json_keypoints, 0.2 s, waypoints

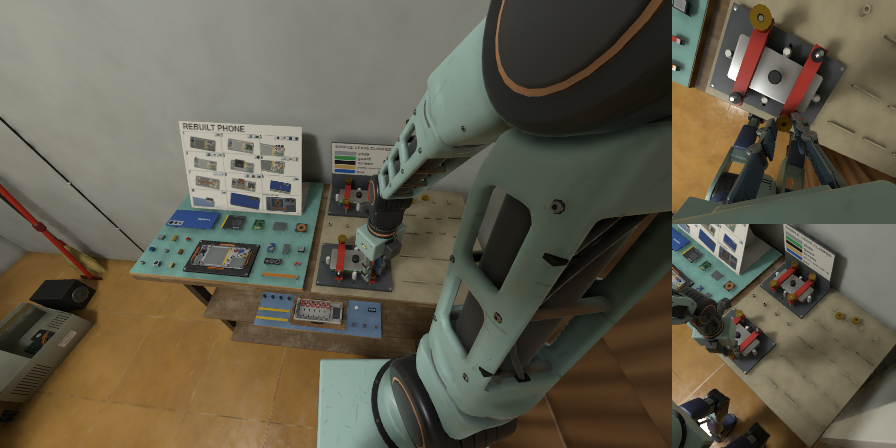R 323 37 74, 0 0 -100, 58 -81 0, 27. Base. Head 0 49. Camera -2 135 639, 66 0 -75, 0 -100 0
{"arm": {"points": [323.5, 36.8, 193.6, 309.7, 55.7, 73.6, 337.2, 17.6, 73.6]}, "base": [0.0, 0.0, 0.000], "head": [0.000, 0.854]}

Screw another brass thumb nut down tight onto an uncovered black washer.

{"arm": {"points": [323.5, 36.8, 193.7, 302.1, 55.7, 73.7, 344.8, 17.7, 73.7]}, "base": [0.0, -0.1, 0.000]}
